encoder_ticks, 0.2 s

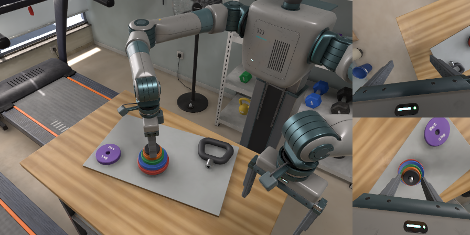R joints 90 22 -93 81 -89 87 -86, 686 -97 978, 0 0 -100, -57 -82 0, 71. L joints 104 45 -94 79 -82 97 -145, 687 356 1117, 0 0 -100, 0 -100 0, 128. Torso joints 741. Base. Camera 1069 415 1698, -52 -52 -67, -72 70 1
3076,2298,987,2970,1032,3037,1066,71,3227,2558,981,2950,1118,3156,396,128,741,0,0,2048

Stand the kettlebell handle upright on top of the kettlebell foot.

3106,2308,1000,3041,1055,3063,1183,54,3227,2558,981,2951,1118,3156,396,128,741,0,0,2048
